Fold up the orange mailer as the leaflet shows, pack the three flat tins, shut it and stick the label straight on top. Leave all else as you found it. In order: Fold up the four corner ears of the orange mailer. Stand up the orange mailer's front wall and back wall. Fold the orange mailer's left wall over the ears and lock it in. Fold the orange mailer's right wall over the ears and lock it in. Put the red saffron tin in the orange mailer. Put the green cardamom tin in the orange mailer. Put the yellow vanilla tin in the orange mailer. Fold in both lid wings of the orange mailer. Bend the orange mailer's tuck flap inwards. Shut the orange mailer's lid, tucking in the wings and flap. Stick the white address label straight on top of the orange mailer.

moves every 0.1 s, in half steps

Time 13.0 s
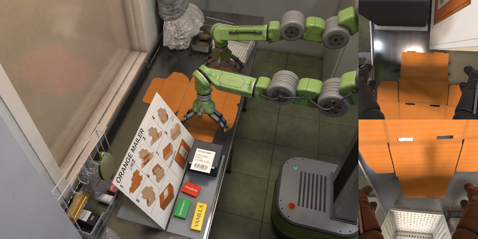C549 R542793586511598519404505529126t518405632i518595633m482595633r482405633e608712556 L514793489499598479404505526126t518594633i518405633m482405633r482595633e585720472

R508546497 L508546497
R505528498 L505526498
R503514499 L504514500
R507516499 L508518497
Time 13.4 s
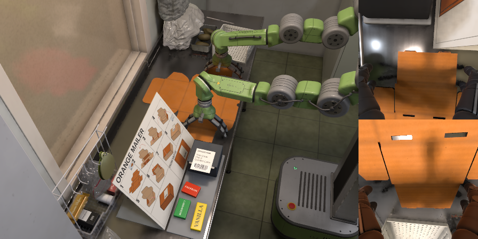C549 R542800586510598519404504529126t518405632i518596633m482595633r482405633e608716556 L515800489499598479404504526126t518594633i518405633m482405633r482595633e586724472

R505514498 L505516498
Ri500498501
R503510499 L503512499
Ri500497502
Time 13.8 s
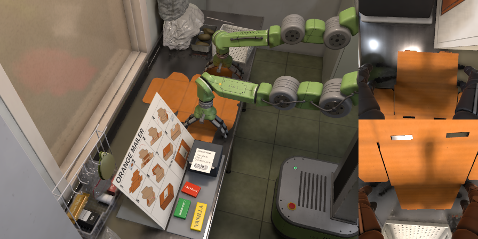C549 R543800586508598519404502529126t518405632i518596633m482595633r482405633e609717556 L515800489497598480404502526126t518594633i518405633m482405633r482595633e586725471

R507508499 L505510498r500499501
R514506497 L513508495
R523502492e510512496 L520504493497502492500
R534500486499504493500i500496502e521522491 L516500487495510491500r500497502
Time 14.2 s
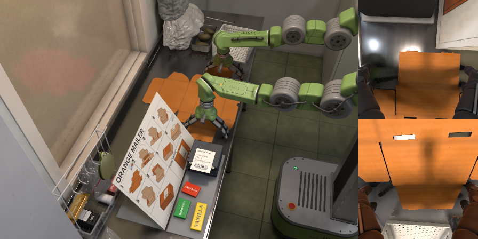C549 R544800585508598519404502529126t518405632i518598632m482595633r482405633e611718556 L516801489497598480404502527126t518594633i518405633m482405633r482598631e588726470

R543498479499510493500i500495503e525526491 L509500482496518490500r500495503
R549500475499512491500i500494503e524526488 L508500486497514492500r500493504
R547502474499512491500e522524489 L511502494
R538502481499508493500i500494503e517518494 L515504495r500492504
